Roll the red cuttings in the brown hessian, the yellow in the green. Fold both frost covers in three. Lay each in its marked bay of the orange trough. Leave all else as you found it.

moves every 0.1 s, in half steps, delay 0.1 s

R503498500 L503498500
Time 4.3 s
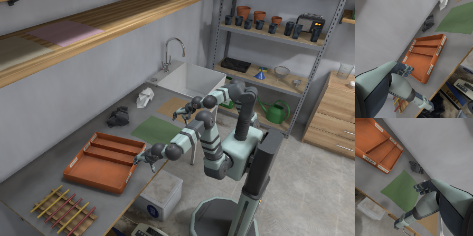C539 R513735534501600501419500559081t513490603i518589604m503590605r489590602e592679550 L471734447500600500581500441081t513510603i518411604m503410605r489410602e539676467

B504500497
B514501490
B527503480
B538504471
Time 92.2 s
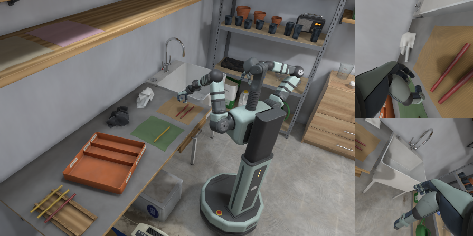C539 R637735660500600500453500588081t513490603i518589604m503590605r489590602e711696629 L517768636487597477587500450013t514479591i514443591m506463562r492466556e565682581

L497500497 B501518514
B501530523
B502542532
B502551540
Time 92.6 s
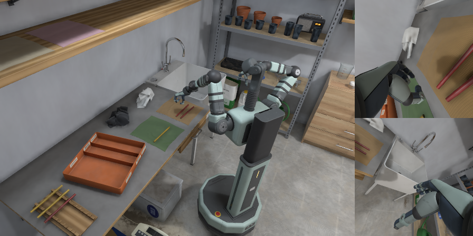C539 R628735657499600500450500586081t513490603i518589604m503590605r489590602e701696629 L508768629488596477588500453013t514479591i514443591m506463562r492466556e557683575

B501558545
B500562549
L506496497 B501564551
B501564551
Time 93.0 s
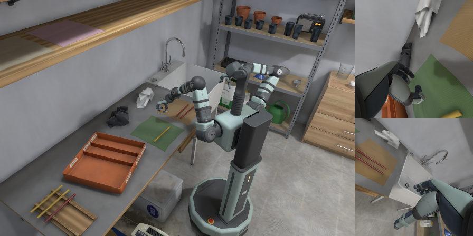C539 R586735642500600500437500578081t513490603i518589604m503590605r489590602e660696625 L472768596492597475595500467013t514479591i514443591m506463562r492466556e528682547

B501562549
B501558545
B501551540
B501542533
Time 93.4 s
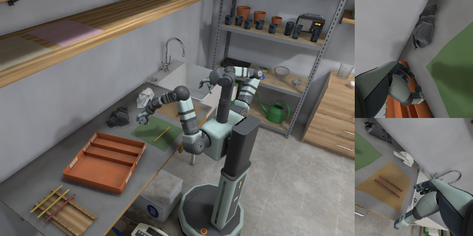C539 R554735624500600500428500569081t513490603i518589604m503590605r489590602e635696618 L447769564495597475598499480013t514479591i514443591m506463562r492466556e511682527

B501531525
B501519516
B500508507
hold
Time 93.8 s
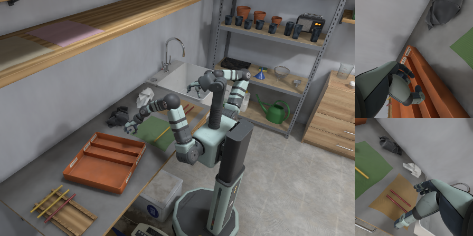C539 R536735610500600501422500563081t513490603i518589604m503590605r489590602e617696612 L434769542497597475599499488013t514479591i514443591m506463562r492466556e501682511

hold
hold
hold
hold
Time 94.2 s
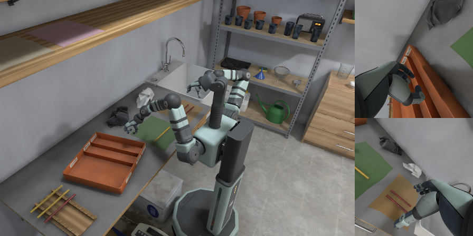C539 R537735611500600500422500563081t513490603i518589604m503590605r489590602e617696612 L435768543497597474599500488013t514479591i514443591m506463562r492466556e501683510

hold
hold
hold
L490496481501504501500
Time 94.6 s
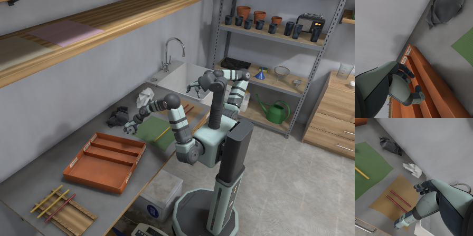C539 R536735611500600500422500563081t513490603i518589604m503590605r489590602e616696612 L434768542497597474599500488013t514479591i514443591m506463562r492466556e501683510

L479492461503508506500
L467488443506510509500
L459484429506512509500
L455486422506514509500
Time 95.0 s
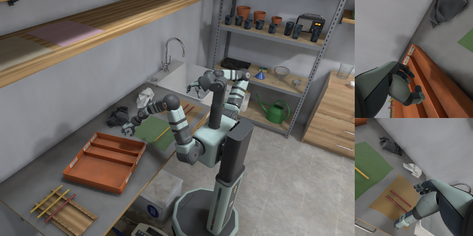C539 R536735611500600500422500563081t513490603i518589604m503590605r489590602e616696612 L429767534491597477598505482013t514479591i514443591m506463562r492466556e499680500

L453488420505516511500
L452490419505516511500
L453490417504514510500
L453490417504512510500
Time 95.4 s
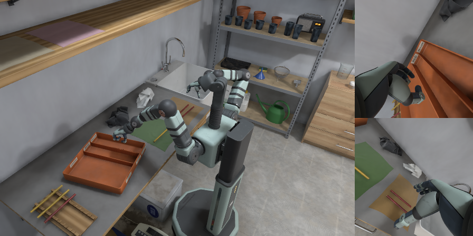C539 R536735611500600500422500563081t513490603i518589604m503590605r489590602e616696612 L419765519482597481595512472013t514479591i514443591m506463562r492466556e495678487

L453492417503512509500
L453494417503510509500e494506456
L453494417503510509500e499502484
L453494420501510507500e492506483
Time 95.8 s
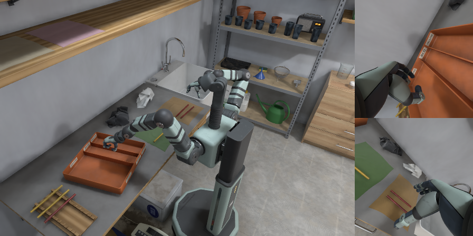C539 R536735610500600500422500563081t513490603i518589604m503590605r489590602e616696612 L408764501475596485592519464013t514479591i514443591m506463562r492466556e493680472

L452496419501508507500e482514473
L452498416501508504500e476516484
L452498416501506504500e470516501
L453496417500506506500e463520508
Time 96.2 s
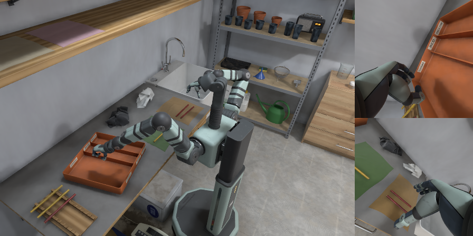C539 R536735611500600500422500563081t513490603i518589604m503590605r489590602e616696612 L397763483470594488588523458013t514479591i514443591m506463562r492466556e490682468

L455498419499504504500e457526508
L456500420497504503500e452532502
L457504419497504503500e455538480
L459510417497504503500
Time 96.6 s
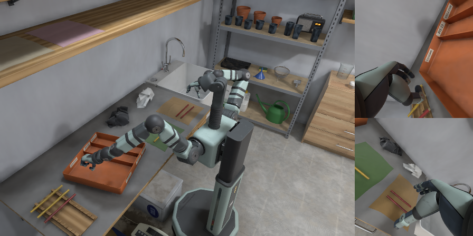C539 R536735611500600500422500563081t513490603i518589604m503590605r489590602e616696612 L385763463466593487585524454013t514479591i514443591m506463562r492466556e478689468

L460516416496502504500
L459520417496502504500
L457524422497502503500
L454528424497502503500
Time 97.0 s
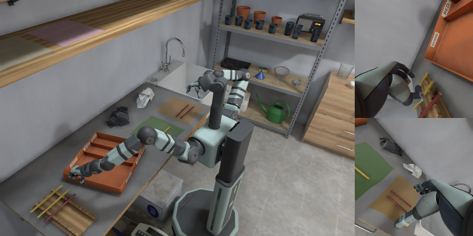C539 R536735610500600500422500563081t513490603i518589604m503590605r489590602e616696612 L376767444464592485584525452013t514479591i514443591m506463562r492466556e471701456

L453532429
L457542439499500501500
L463550450
L472546463
